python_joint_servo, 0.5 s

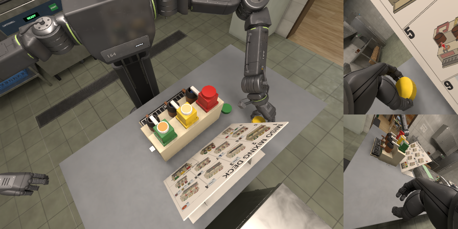R joints 81 83 -89 82 127 -72 -79, 448 -449 201, 0 0 -100, 34 94 0, 22, tips 13 22 104, 20 57 105, 6 56 105, -9 34 55, -18 33 50. L joints 83 65 -116 93 40 -44 85, 544 414 66, 1 0 -100, -90 -43 -1, 46, tips 13 -8 105, 20 -66 105, 5 -66 105, -8 -33 51, -17 -33 46. Torso joints 750. Base. Camera 705 -6 750, -47 10 -88, 39 91 -10
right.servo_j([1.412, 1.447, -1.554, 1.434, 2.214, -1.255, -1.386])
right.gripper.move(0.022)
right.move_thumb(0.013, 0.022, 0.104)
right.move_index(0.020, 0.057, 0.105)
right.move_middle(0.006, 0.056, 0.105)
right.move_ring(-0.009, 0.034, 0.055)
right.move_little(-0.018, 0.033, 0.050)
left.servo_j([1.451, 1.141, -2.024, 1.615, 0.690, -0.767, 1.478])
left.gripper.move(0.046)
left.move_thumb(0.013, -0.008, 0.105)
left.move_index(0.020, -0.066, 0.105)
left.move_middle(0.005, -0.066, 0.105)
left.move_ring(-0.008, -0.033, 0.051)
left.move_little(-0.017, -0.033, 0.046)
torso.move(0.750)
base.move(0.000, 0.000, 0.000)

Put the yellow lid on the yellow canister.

right.servo_j([1.414, 1.447, -1.553, 1.433, 2.214, -1.257, -1.384])
right.move_little(-0.018, 0.033, 0.049)
left.servo_j([1.737, 1.267, -1.934, 1.855, 0.923, -1.093, 1.285])
left.gripper.move(0.031)
left.move_thumb(0.015, -0.034, 0.100)
left.move_index(0.019, -0.054, 0.103)
left.move_middle(0.005, -0.053, 0.102)
left.move_ring(-0.008, -0.034, 0.047)
left.move_little(-0.018, -0.034, 0.044)
torso.move(0.749)
